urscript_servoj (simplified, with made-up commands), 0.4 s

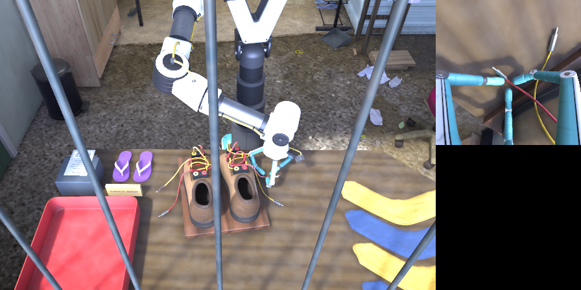R joints 77 23 -102 84 -105 79 -43, 491 -44 785, 0 -14 -99, 32 -94 13, 19, tips 0 -16 167, 14 8 167, -14 8 168. Torso joints 402. Base. Camera 1298 -304 1835, -69 8 -72, 14 99 -2
servoj([1.3376, 0.3944, -1.7744, 1.4719, -1.8398, 1.3820, -0.7460])
rq_move(227)
set_thumb([0.000, -0.016, 0.167])
set_index([0.014, 0.008, 0.167])
set_middle([-0.014, 0.008, 0.168])
set_torso([0.402])
set_base([0.000, 0.000, 0.0000])

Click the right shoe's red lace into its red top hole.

servoj([1.3289, 0.3883, -1.7777, 1.4549, -1.8440, 1.3751, -0.7524])
set_middle([-0.014, 0.008, 0.167])
set_base([0.000, 0.000, 0.0001])
